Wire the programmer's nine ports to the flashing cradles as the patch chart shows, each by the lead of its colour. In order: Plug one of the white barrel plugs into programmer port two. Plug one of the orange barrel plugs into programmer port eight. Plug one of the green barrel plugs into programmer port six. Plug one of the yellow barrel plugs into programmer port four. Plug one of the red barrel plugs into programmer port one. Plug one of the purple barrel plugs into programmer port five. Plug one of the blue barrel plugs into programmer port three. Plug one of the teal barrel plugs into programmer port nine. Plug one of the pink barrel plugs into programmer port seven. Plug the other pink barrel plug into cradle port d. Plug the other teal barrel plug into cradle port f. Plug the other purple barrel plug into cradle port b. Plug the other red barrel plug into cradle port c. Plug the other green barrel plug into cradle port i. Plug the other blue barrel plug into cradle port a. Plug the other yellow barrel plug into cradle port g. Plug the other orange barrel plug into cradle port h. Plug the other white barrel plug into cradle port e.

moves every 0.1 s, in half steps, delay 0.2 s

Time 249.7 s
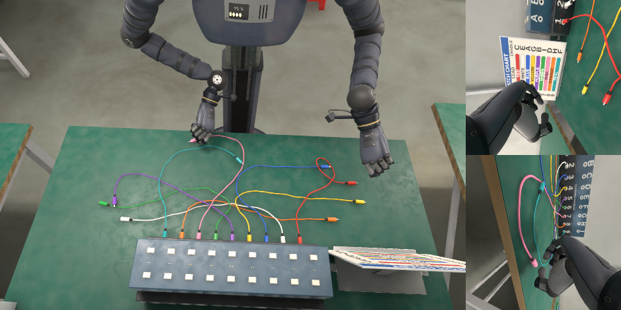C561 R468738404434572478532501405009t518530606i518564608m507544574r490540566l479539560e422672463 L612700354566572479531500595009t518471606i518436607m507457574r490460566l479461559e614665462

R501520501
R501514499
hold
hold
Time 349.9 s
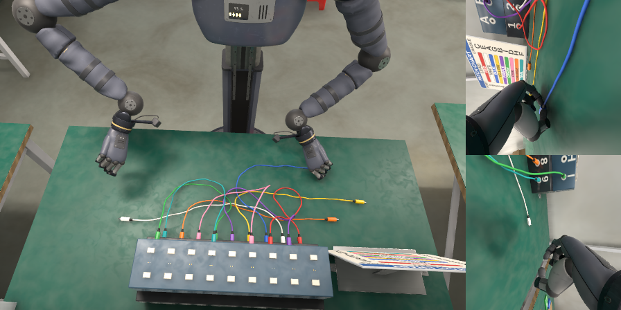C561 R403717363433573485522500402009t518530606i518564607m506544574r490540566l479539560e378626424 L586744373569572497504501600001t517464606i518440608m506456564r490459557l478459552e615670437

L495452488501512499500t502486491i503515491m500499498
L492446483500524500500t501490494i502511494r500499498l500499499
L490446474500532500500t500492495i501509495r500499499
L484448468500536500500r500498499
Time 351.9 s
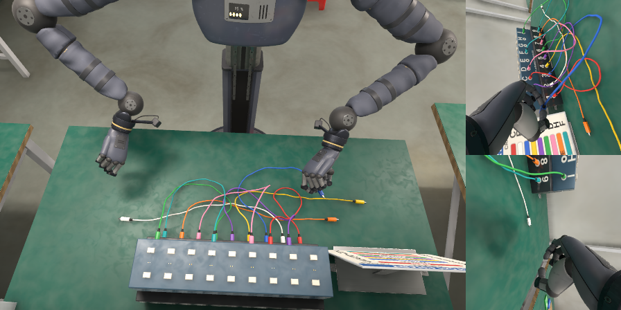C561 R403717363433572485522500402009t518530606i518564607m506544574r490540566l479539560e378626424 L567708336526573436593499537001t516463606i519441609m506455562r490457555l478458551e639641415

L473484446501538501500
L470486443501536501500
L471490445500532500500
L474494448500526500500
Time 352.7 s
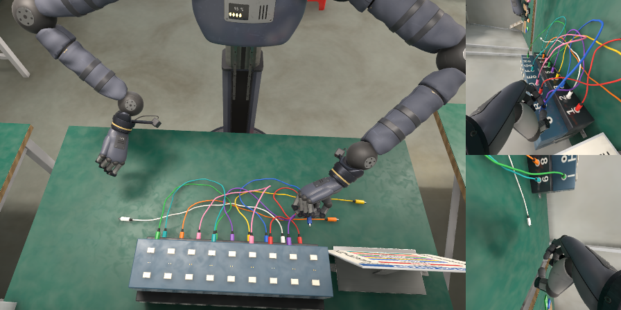C561 R403717363433572485522500402009t518530606i518564607m506544574r490540566l479539560e378626424 L555704314496573431600500494001t516464606i519441609m506455562r490457555l478458551e633624386

Lt502491495i502511493
hold
Lm500501501r500500501
hold
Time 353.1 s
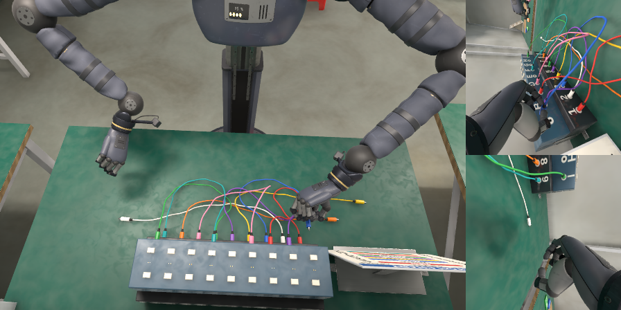C561 R403717363433572485522500402009t518530606i518564607m506544574r490540566l479539560e378626424 L554704313496573432600500494002t518464606i518441608m506454562r490456555l478458550e631623383

L500500500
L502506496
L503516492503500500500
L502534482506500500500
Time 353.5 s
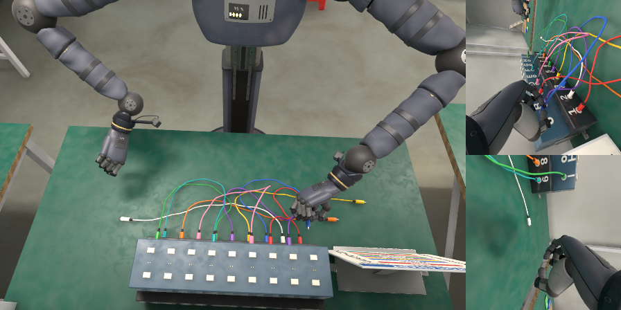C561 R403717363433573485522500402009t518530606i518564607m506544574r490540566l479539560e378626424 L554704312496573432600500494001t518464606i519441608m506455562r490456556l478458550e631623383

L503544470508500500500
L501534472
L499514479t501489494i501512493l500501501
L500504489t501490495i501511494
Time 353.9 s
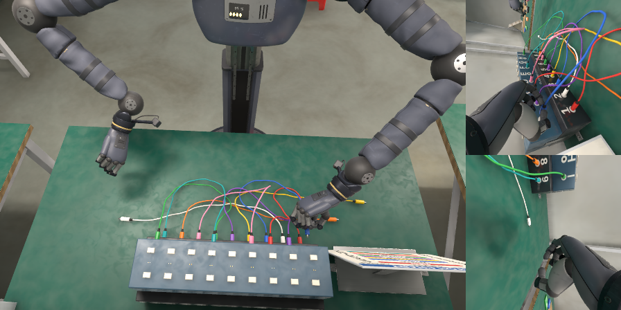C561 R403717363433572485522500402009t518530606i518564607m506544574r490540566l479539560e378626424 L555712308496576435600501494001t518464606i519441608m506455562r490456556l478458550e626623378

L500500492
L502502490
L499502487
L498500486
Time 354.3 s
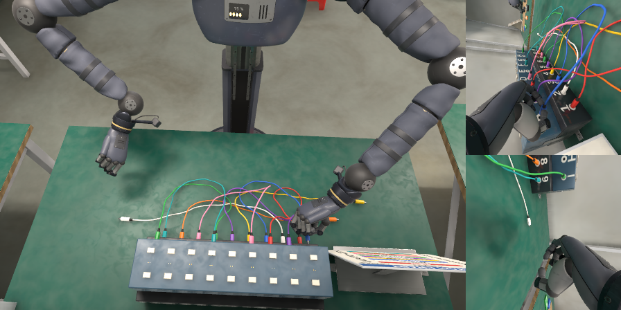C561 R403717364433572485522500402009t518530606i518564607m506544574r490540566l479539560e378626424 L555713305496576435600501494001t518464606i518441608m506455562r490456556l478458551e623622375

L498498489
L500498492
L502498493
L502498493
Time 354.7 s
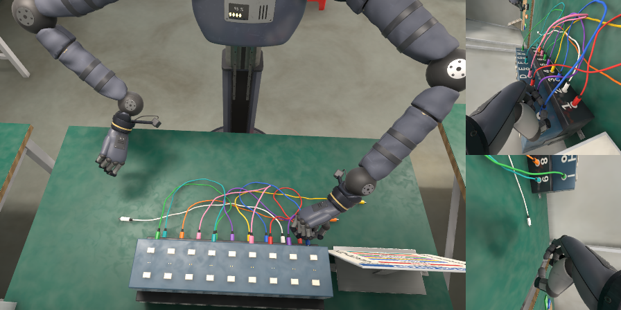C561 R403717363433573485522500402009t518530606i518564607m506544574r490540566l479539560e378626424 L554713302496576435600500494001t518464606i518441608m506455562r490456556l478458551e621622373

L502500490
L502500490t502487493i503512492
L502498490t501485492i503514491
Lt501483490i502516489
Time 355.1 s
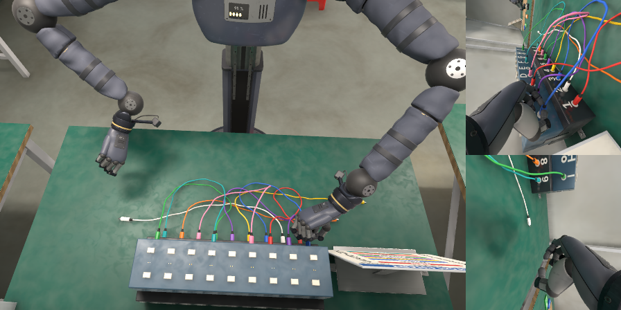C561 R403717364433572485522500402009t518530606i518564607m506544574r490540566l479539560e378626424 L554713302496576435600501494001t518464606i518441608m506455562r490456556l478458551e620621372

Lt501481489i501518488
L499500493t503479487i503520486
Lt503478486i503521485
L502498493500500500500
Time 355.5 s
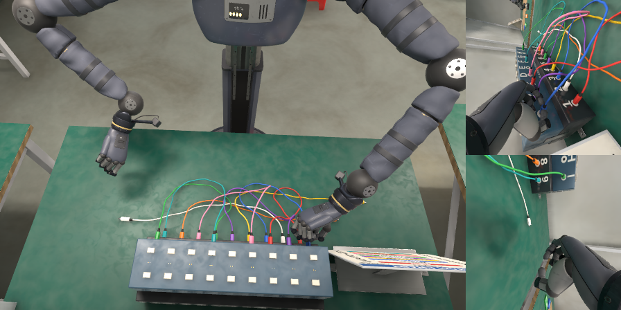C561 R403717364433572485522500402009t518530606i518564607m506544574r490540566l479539560e378626424 L555713301496576435600501494001t518464606i520441608m506455562r490456556l478458551e620621371

L502498493
hold
hold
hold
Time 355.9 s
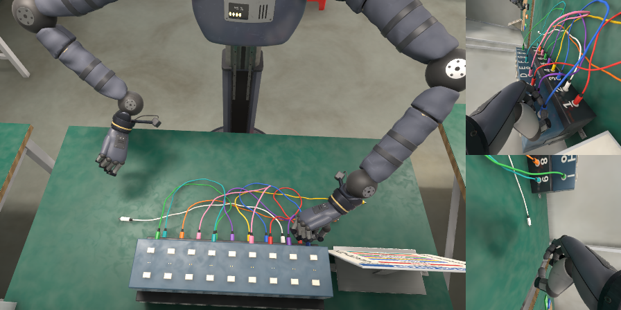C561 R403717364433573485522500402009t518530606i518564607m506544574r490540566l479539560e378626424 L554712301496576435600501494001t519464607i519441608m506455562r490456556l478458551e620620371

L503500492
L502498490
L502498487
L503500486
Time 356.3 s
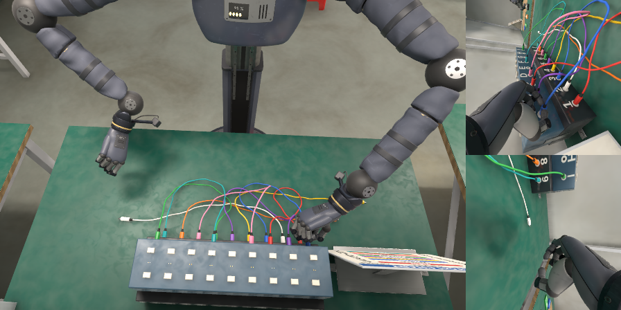C561 R403717364433572485522500402009t518530606i518564607m506544574r490540566l479539560e378626424 L554713301496576435600501494001t519464607i519441608m506455562r490456556l478458551e619620371

L505500485
L504500483
L504498480
L505498479
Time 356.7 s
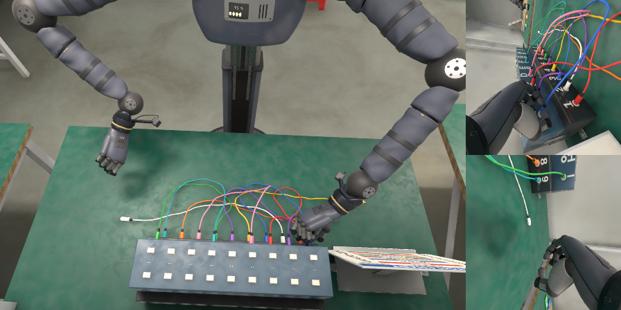C561 R403717364433572485522500402009t518530606i518564607m506544574r490540566l479539560e378626424 L554712301495576435600501494001t519464607i519441607m506455562r490456556l478458551e619620370

L505500479
L504500478t500478485i504520487
hold
L504498483
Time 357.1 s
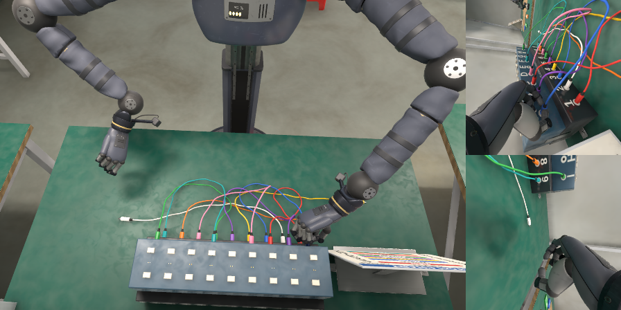C561 R403717364433572485522500402009t518530606i518564607m506544574r490540566l479539560e378626424 L554712300495576435600501494001t520465607i519441607m506455562r490456556l478458551e618620370

L505498482
hold
L503498489
L503498494
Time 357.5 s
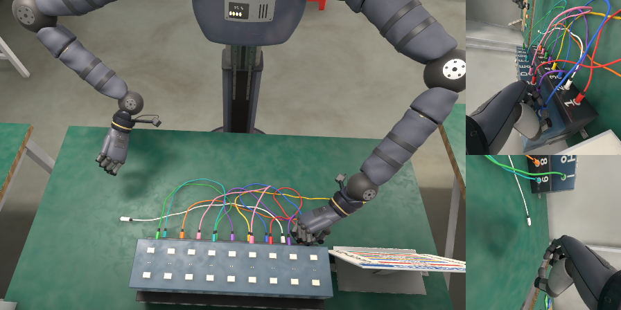C561 R403717364433572485522500402009t518530606i518564607m506544574r490540566l479539560e378626424 L554712299495576435600501494001t520465607i519441607m506455562r490456556l478458551e618620369

hold
hold
Lt499478484
hold
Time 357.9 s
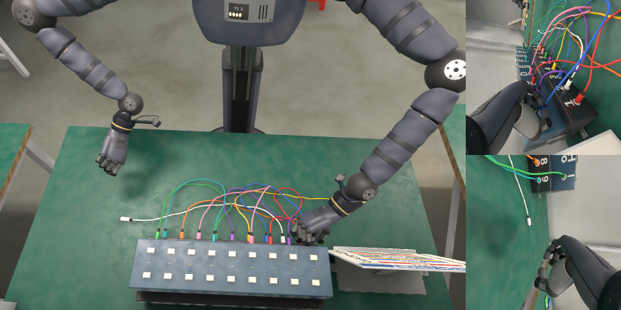C561 R403717363433573485522500402009t518530606i518564607m506544574r490540566l479539560e378626424 L554712299496576435600501494001t520464607i518441607m506455562r490456556l478458551e618620370

L502498496t499482489i503516491
Lt500494497i501506498
L500500500t500501500i500499500
L501500501t500503500i499498500
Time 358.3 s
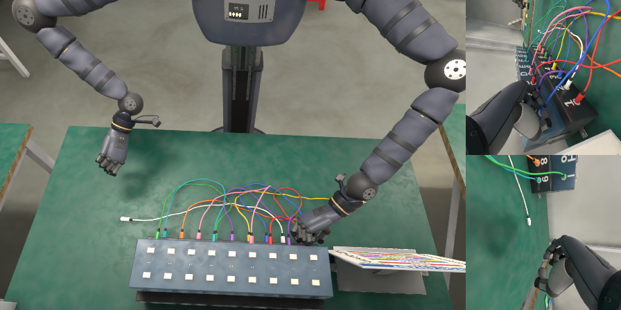C561 R403717363433573485522500402009t518530606i518564607m506544574r490540566l479539560e378626424 L554712299496576435600501494001t520464607i519441608m506455562r490456556l478458551e618620370

L500500503t500504500i499496499
Lt500505500i499496500
L500500503i500497500m500501502r500501502l500501501
L501492504t499502500m500501506r500501503l501501504
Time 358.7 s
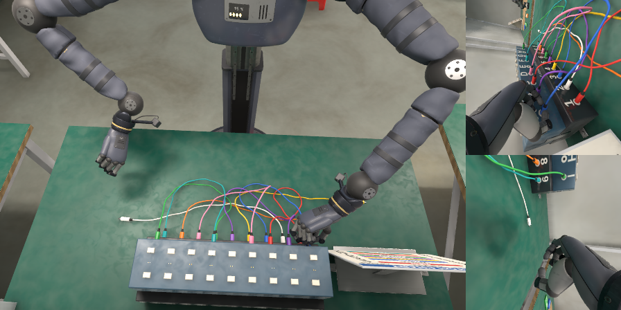C561 R403717363433572485522500402009t518530606i518564607m506544574r490540566l479539560e378626424 L554712300496576435600501494006t520468607i518438607m506455562r490456556l478458551e619620370

L502484511t498501500i500499500r500502506l500501503
L505474520m500500506r500501503l501501505
L507468529m500500506r500503504
L515468543500492500500m500500505r500502504l500500503
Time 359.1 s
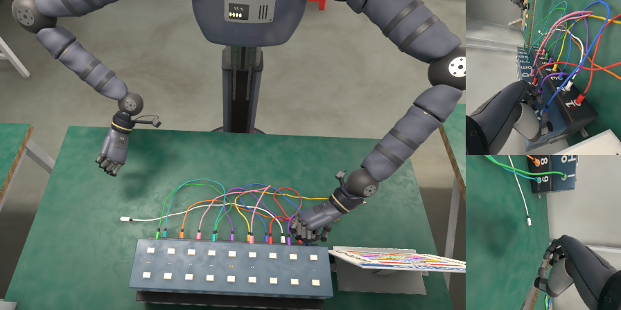C561 R403717363433573485522500402009t518530606i518564607m506544574r490540566l479539560e378626424 L555710301496576435600500494009t518470607i518436608m506456568r490458560l478460554e620619371

L523474555500482500500l500500502
L534486558500472500500l500500502
L544496551499466499500m500500501r500500502
L551506543497462497500
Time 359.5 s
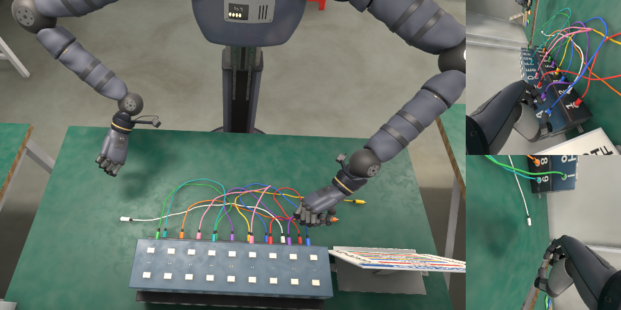C561 R403717363433573485522500402009t518530606i518564607m506544574r490540566l479539560e378626424 L558704311502576435600500503010t518471607i518436608m506456573r490460565l478460558e630620381

L551510535499462499500l501501501
L550514528499462499500r500499500e515532557
L549518523497464500500e508526547
L547520522497464500500e504524540
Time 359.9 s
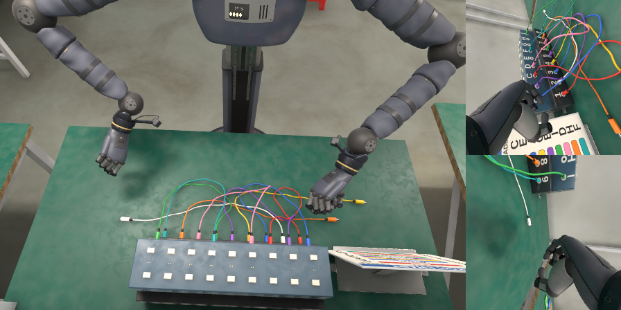C561 R403717363433573485522500402009t518530606i518564607m506544574r490540566l479539560e378626424 L570705320520576438595499530010t518471607i518436608m506457574r490460566l479461559e638633401

L547522519499462499500
L546522518497462497500
L545522516497462497500
L545522516499464499500
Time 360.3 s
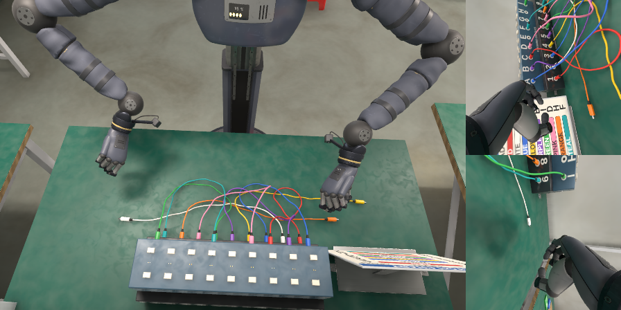C561 R403717363433572485522500402009t518530606i518564607m506544574r490540566l479539560e378626424 L581710325537575445583499555010t518471607i518436608m506457574r490460566l479461560e639638410

L547522516499464499500
L547524516500462497500
L547524516500462497500
L549524518499464499500
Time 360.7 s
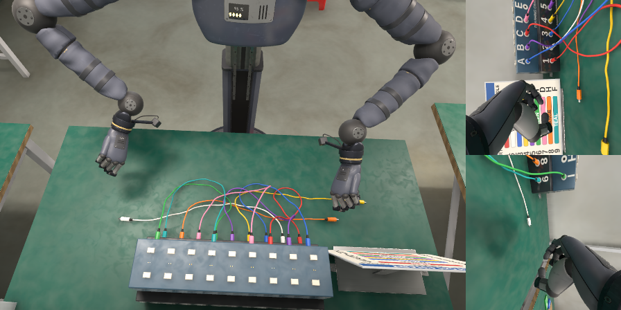C561 R403717363433573485522500402009t518530606i518564607m506544574r490540566l479539560e378626424 L591714329552574457565499576010t518471607i518436608m506457574r490460566l479461560e638642414

L550524519499464499500
L550524522499462499500
L551524523499462499500
L550524525500466497500e494510505
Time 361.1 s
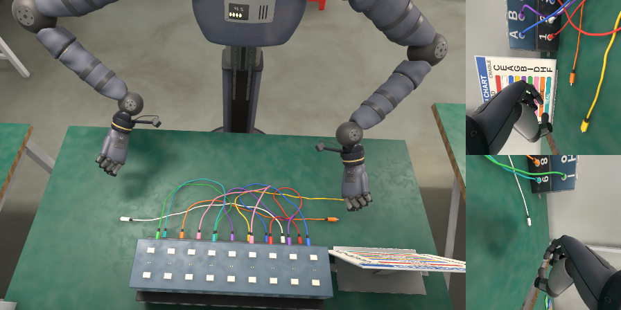C561 R403717363433573485522500402009t518530606i518564607m506544574r490540566l479539560e378626424 L602720334562573472542499591010t518471607i518436608m506457574r490460566l479461560e637646417

L546522523500472497500e496506504
L537518520499478499500e497504506
L526512517499486499500
L514506509500492500500
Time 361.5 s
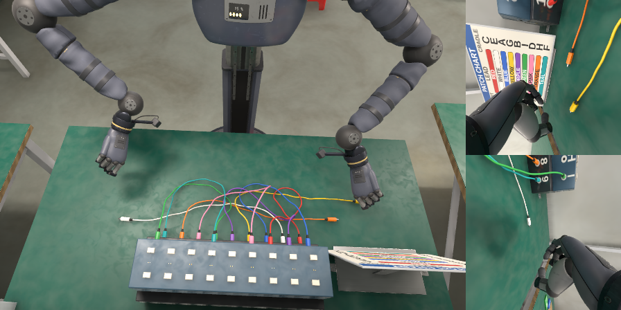C561 R403717363433572485522500402009t518530606i518564607m506544574r490540566l479539560e378626424 L613725340568572487519499598010t518471607i518436608m506457574r490460566l479461560e635648419

hold
hold
hold
L490516501
L483532502
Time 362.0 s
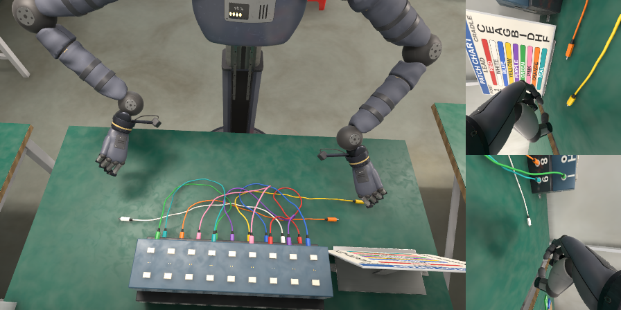C561 R403717363433573485522500402009t518530606i518564607m506544574r490540566l479539560e378626424 L616726341568572491514500599010t518471607i518436608m506457574r490460566l479461560e635649420

L481546503500500497500
L483550502
L487546501
L494536500
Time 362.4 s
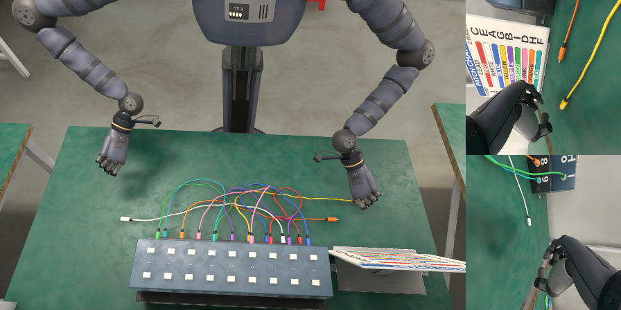C561 R403717363433573485522500402009t518530606i518564607m506544574r490540566l479539560e378626424 L613732342569572491514499599010t518471607i518436608m506457574r490460566l479461560e632653419

L497532500
L499530501
L499524501
L500518500
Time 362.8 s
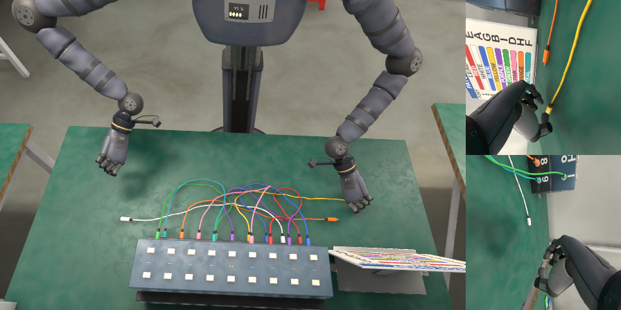C561 R403717363433573485522500402009t518530606i518564607m506544574r490540566l479539560e378626424 L611740342569571491514499599010t518471607i518436608m506457574r490460566l479461560e627659419

hold
hold
Lt501500500
hold
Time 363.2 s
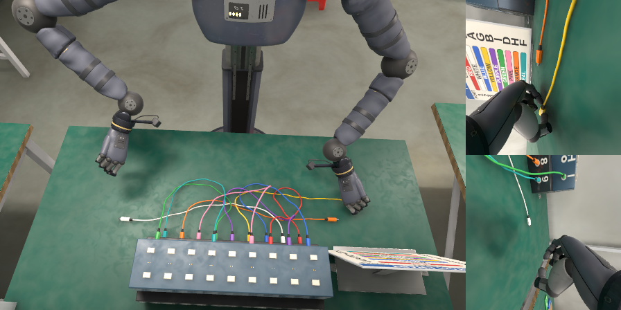C561 R403717364433573485522500402009t518530606i518564607m506544574r490540566l479539560e378626424 L611744342569571490514500599010t517471606i518436607m506457574r490460566l479461560e625660419

Lt501496500i500504501
L500510500t501495500
L501514501i501505500
R501500499 L501516504i501505500
L500518506
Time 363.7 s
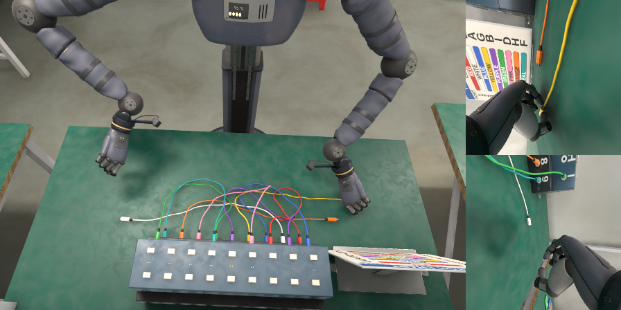C561 R403717364433573485522500402009t518530606i518564607m506544574r490540566l479539560e378626424 L611744341569571490514500599005t517467606i518438607m506457574r490460566l479461560e625661419

hold
L500520508t501503501i501504501
hold
hold
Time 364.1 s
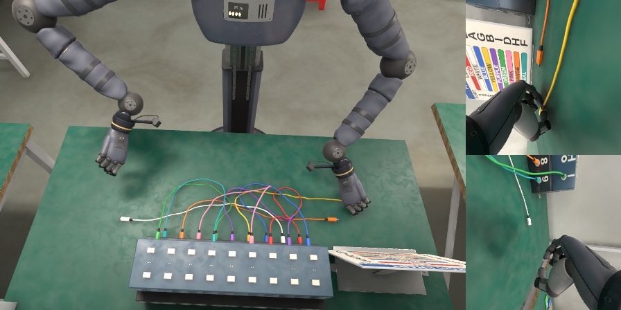C561 R403717364433573485522500402009t518530606i518564607m506544574r490540566l479539560e378626424 L611744341569571490514501599003t517466606i518440607m506457574r490460566l479461560e624661418

Lt501501500i500500501
Lt501492497i501507497m500500499r500500499l500499499
Lt503484492i503514492m500500497r500500497l500500497
Lt503479488i504520488
Lm500500497r500500497l501500497
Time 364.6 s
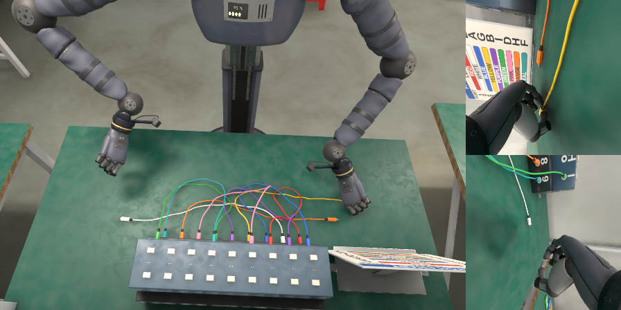C561 R402717364433573485522500402009t518530606i518564607m506544574r490540566l479539560e378626424 L611744340569571489514501599003t517466605i518440607m506457574r490460566l479461560e624661418

Lm500500497r500500497l501499497
Lm500500497
Lm500500497r500500497l500500498
L501504499500500500500m500500497r499500497l500500498
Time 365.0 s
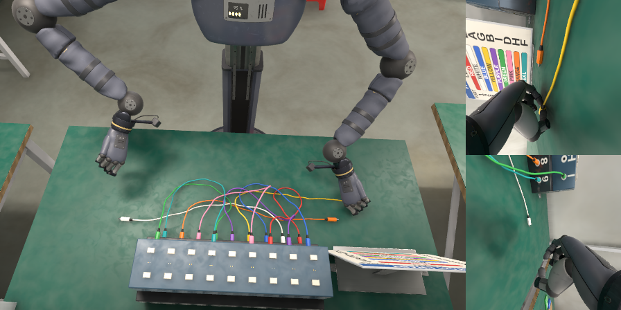C561 R402717364433573485522500402009t518530606i518564607m506544574r490540566l479539560e378626424 L611744341569571490514501599001t517464605i518440607m507456570r491460562l479461556e624661418

L501508504503500500500
L501512510t503481487i504520487m500500497r500499498l500499498
L498510513
L498502515
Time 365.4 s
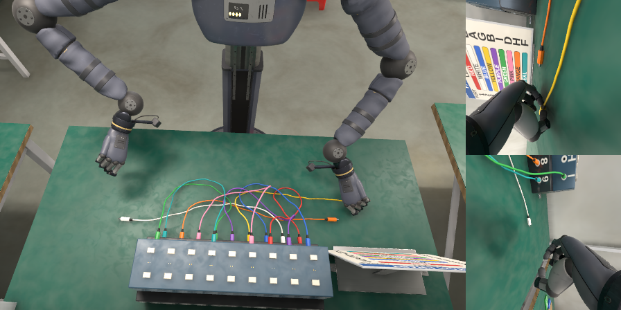C561 R403717363433573485522500402009t518530606i518564607m506544574r490540566l479539560e378626424 L611744340569571489514501599001t517464606i519441607m507456566r490460559l479460553e625661419

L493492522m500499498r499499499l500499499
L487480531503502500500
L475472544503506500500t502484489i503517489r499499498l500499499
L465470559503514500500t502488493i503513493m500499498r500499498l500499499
